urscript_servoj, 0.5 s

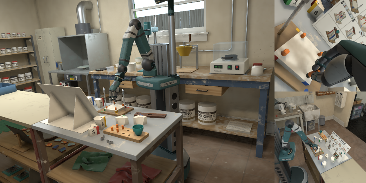R joints -9 14 143 -15 -14, 458 66 895, 4 -14 -99, 94 33 0, 3, tips 16 37 124, 24 54 125, 7 56 126. Torso joints 612. Base. Camera 1182 1421 1346, -55 -79 -26, -81 59 -8
servoj([-0.1485, 0.2392, 2.5036, -0.2574, -0.2362])
rq_move(247)
set_thumb([0.016, 0.037, 0.124])
set_index([0.024, 0.054, 0.125])
set_middle([0.007, 0.056, 0.126])
set_torso([0.612])
set_base([0.000, 0.000, 0.0000])

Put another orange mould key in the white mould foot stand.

servoj([-0.1447, 0.2411, 2.5018, -0.2554, -0.2411])
rq_move(255)
set_thumb([0.014, 0.043, 0.123])
set_index([0.023, 0.052, 0.125])
set_middle([0.006, 0.050, 0.123])
